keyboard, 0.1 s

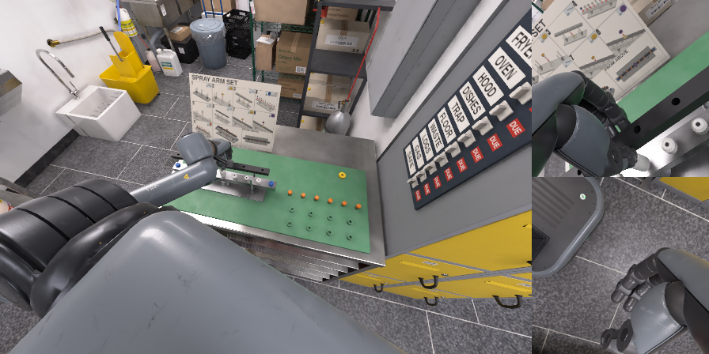R 272 919 -273, -40 62 -67, 31 78 54, 32, tips 17 23 124, 26 71 125, 6 71 124, -15 71 121. L -150 571 429, -4 100 2, -22 1 -98, 17, tips 17 -29 123, 25 -62 125, 6 -62 124, -14 -43 56. Base. Head 31 57. Camera 1620, 0 84 54, 100 0 0

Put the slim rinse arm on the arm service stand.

R> x1 L> f2 w1 x15
